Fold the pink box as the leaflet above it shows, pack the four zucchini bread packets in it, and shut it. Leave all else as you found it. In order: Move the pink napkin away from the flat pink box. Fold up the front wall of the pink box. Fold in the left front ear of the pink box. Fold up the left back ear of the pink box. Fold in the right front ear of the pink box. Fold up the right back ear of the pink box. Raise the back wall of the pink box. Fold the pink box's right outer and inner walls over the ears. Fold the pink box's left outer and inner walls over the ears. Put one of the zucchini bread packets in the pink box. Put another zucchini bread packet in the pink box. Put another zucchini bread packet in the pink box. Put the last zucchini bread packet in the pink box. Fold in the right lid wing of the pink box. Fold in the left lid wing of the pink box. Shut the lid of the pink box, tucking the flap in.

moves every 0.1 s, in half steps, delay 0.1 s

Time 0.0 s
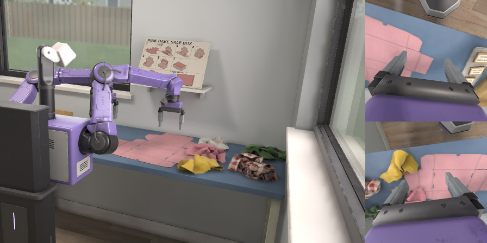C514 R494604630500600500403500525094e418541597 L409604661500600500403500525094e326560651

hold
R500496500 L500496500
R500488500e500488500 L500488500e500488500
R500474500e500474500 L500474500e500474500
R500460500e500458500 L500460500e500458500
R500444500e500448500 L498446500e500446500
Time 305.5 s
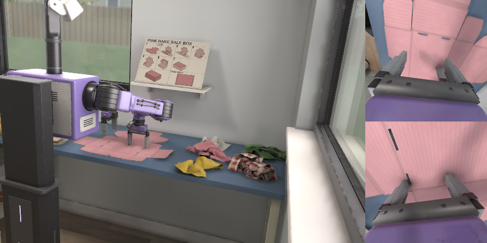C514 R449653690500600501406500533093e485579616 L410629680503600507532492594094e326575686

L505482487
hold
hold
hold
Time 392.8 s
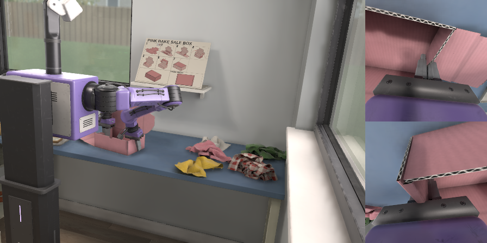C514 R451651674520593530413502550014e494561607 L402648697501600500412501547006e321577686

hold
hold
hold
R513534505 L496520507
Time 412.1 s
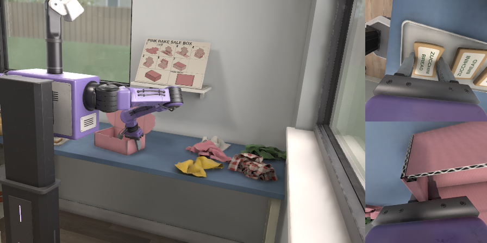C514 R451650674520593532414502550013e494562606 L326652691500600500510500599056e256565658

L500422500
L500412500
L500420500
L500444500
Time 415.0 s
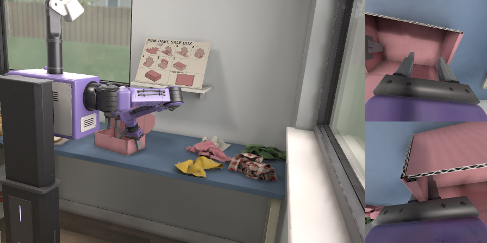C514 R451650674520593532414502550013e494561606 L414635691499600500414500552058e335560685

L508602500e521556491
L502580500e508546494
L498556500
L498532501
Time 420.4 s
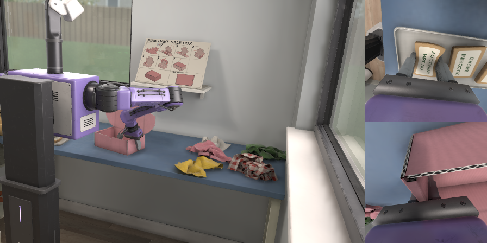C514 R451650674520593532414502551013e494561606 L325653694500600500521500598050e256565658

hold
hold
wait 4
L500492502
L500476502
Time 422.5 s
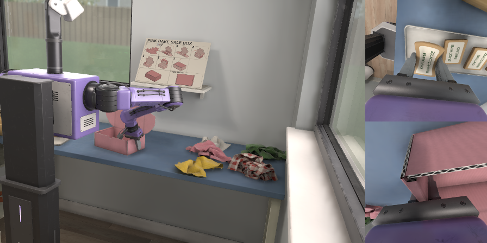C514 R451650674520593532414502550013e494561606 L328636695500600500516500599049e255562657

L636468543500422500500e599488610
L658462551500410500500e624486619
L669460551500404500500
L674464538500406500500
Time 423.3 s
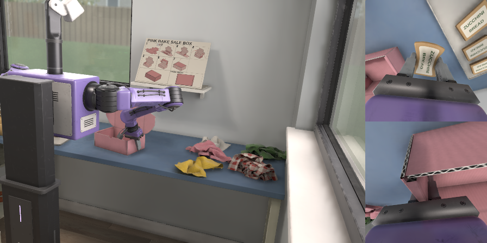C514 R451650674520593532414502551013e494562606 L374627703499600500437500578049e295556685

L676498444500450498500e661488523
L675504442500452498500e663492509
L668512444500456498500e666494495
L645534455500466498500e643514487
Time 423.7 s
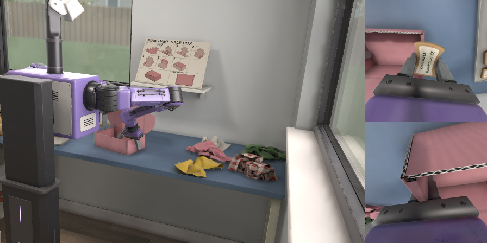C514 R451650674520593531414502551013e494561606 L401627695499600500420500560049e319554688

L617562469500478498500e622532482
L578588484e584552485
L545608492e555562487
L521610499e533562490
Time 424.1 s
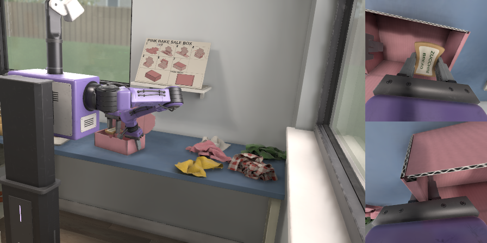C514 R451650674520593531414502551013e494562606 L416637691500600500414500551049e335560685

L506602499e518560492
L501580502
L498556501
L500532502
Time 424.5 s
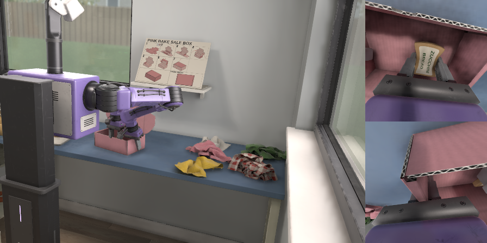C514 R451650674520593531414502550013e494561606 L417651691500600500414500551049e338568684

hold
hold
hold
hold
L500500500500500500513
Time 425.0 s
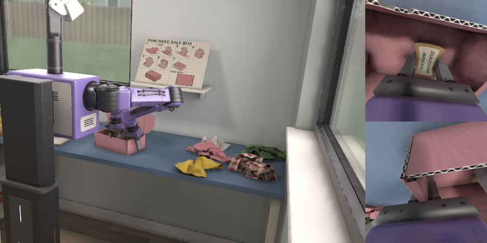C514 R451650674520593532414502550013e494561606 L417653691500600500414500552049e338569684

hold
hold
hold
L500500502500500500506
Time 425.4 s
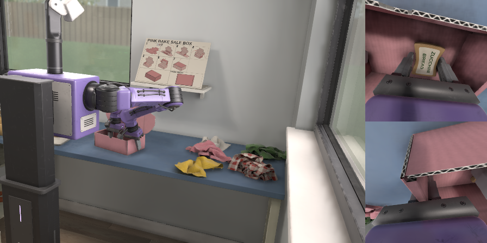C514 R451650674520593531414502551013e494561606 L417652691500600500414500552062e338569684

L500496502
L500486502
L500464500
L500438500e492470506
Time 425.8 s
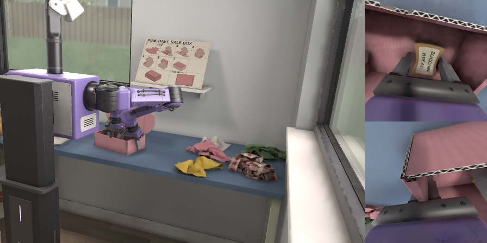C514 R451650674520593531414502551013e494561606 L416651691500600500414500552068e338568684

Re496500509 L496410501e484452508
Re496498509 L487392501e473442510
L464388506500502502500e450434512
L438398512500506502500e431440514
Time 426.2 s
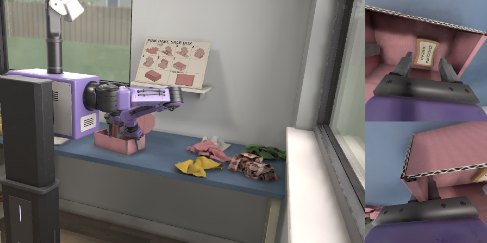C514 R451650674520593532414502550013e494561606 L415637691501600500414500552068e334560686

L401426525500514502500e395456516
L371454539500524502500e367476513
L348478551500532500500e348492506
L336492557500536502504e345504495
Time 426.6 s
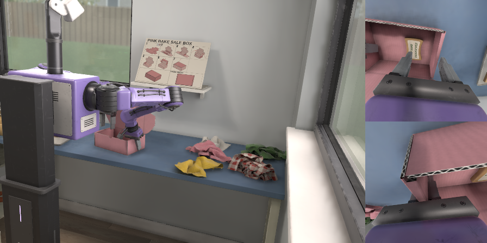C514 R451650674520593532414502550013e494561606 L399627695500600501420500559068e317554688

L331498560498538501500e339512484
Re496504507 L329502561500540502500e345514470
L327508559500548502500e347520459
L324520556500556502500e358524449
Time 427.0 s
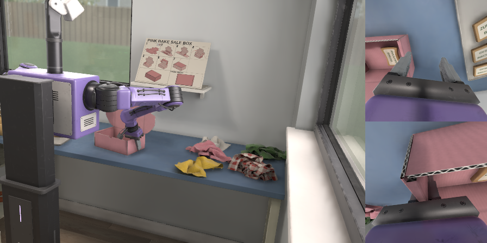C514 R451650674520593532414502550013e494561606 L374626704501600500433500575072e293556685

L323528550500568502500e364532440
L322536547500576502500
L325542544500582502500
L332544539500582502500
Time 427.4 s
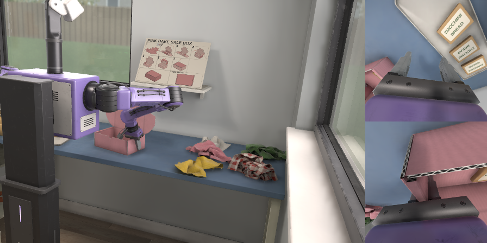C514 R451650674520593532414502550013e494561606 L348631712501600500465500594072e273560675

L358538533500570502500
L391528525500554502500
L432518516500534502500
hold
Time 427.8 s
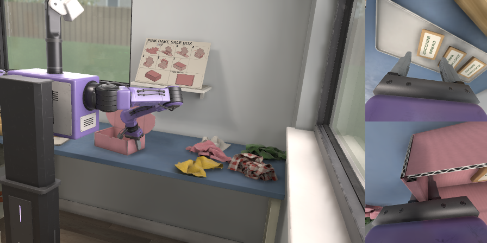C514 R451650674520593532414502550013e494561606 L329636716500600500496500600072e264562667

hold
hold
hold
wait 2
L501516502
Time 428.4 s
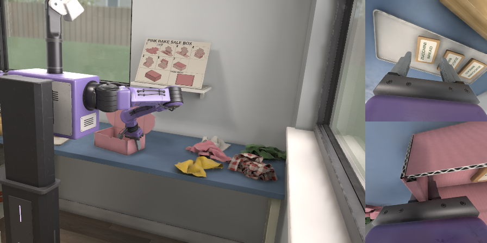C514 R451650674520593532414502550013e494561606 L327636717500600500499500600072e263562666

L501536502500500500503
L501560502e510520509
L503572505e510524509
L501574502
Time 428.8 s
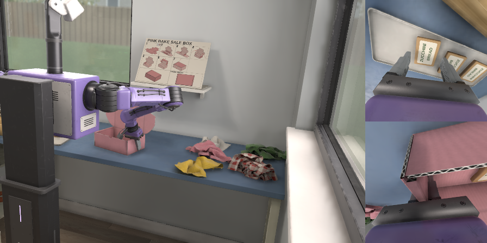C514 R451650674520593532414502550013e494561606 L327643717500600499499501600075e264564668

L501566502
L502550500
L500534500
L500520500
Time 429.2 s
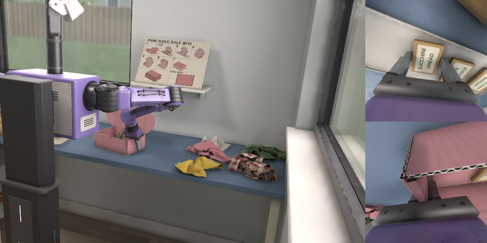C514 R451650674520593531414502550013e494561606 L327652717500600499499501600075e266567669

hold
hold
L500502500500500500493
hold
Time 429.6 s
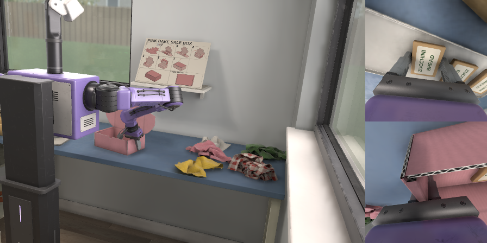C514 R451650674520593532414502550013e494561606 L327653717500600500499500600073e266567669

hold
hold
L502502500500500500489
hold
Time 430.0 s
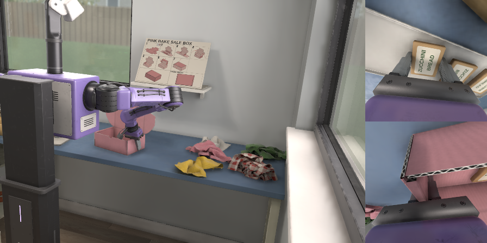C514 R451650674520593531414502551013e494561606 L327653717500600500499500600058e266567669

L502500500
L502490500
L500474500
L500446502
L500422502
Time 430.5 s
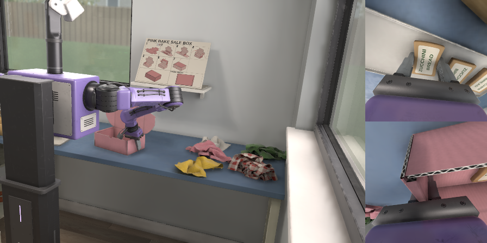C514 R451650675520593532414502550013e494561606 L327650717500600500499500600058e265566668

L500412500
L500418500
L502442500
hold
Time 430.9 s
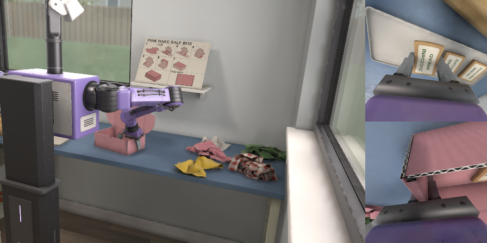C514 R451650675520593532414502550013e494561606 L327638717500600500499500600058e263562667

hold
hold
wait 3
R500500500500500500500
hold
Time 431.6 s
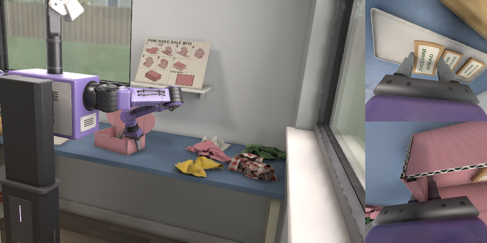C514 R451650674520593531414502551013e494561606 L328636717500600500499500600058e263562667

hold
hold
hold
L524494494500488500500
L553486486500474500500
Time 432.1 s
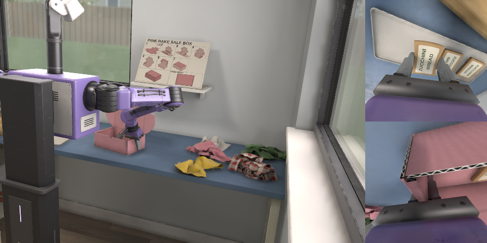C514 R450650674520593532414501550013e494561606 L328636717500600500499500600058e263562667

L594476476500452500500
L627468467500436500500
L649462462500426500500e585476564
L658460458500422500500e599474565
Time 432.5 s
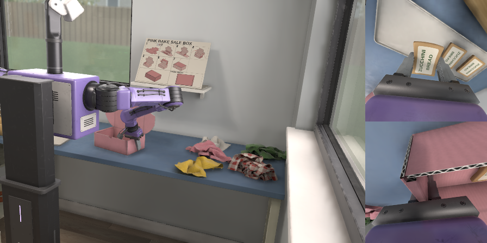C514 R450650675520593532414501550013e494561606 L341633714500600500476500597058e272559674

L661464457500424500500e614476565
L662470453500430500500e624474559
L663478449500440500500e634472551
L664490445500450498500e640476542
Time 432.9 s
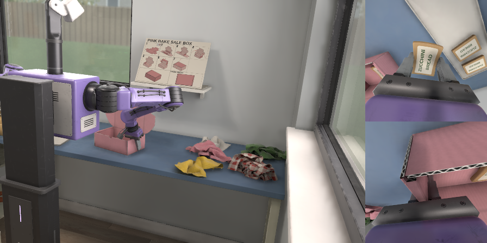C514 R451650675520593532414501550013e494561606 L365627708499600500441500581058e289555683

L662494443500458498500e640484532
L663498441500462498500e647486521
L663500441500462498500e652490510
L660506442500464498500e655494498
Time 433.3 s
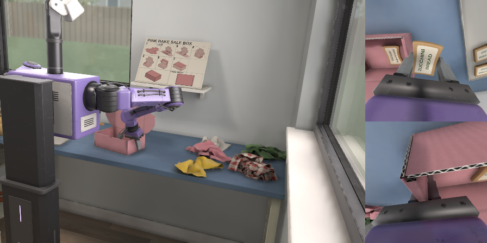C514 R451650675520593532414501550013e494561606 L389626699499600500424499565058e312553688

L646522449500470498500e644508490
L625546460500478498500e623528485
L589574474e592546485
L557594485e567558487
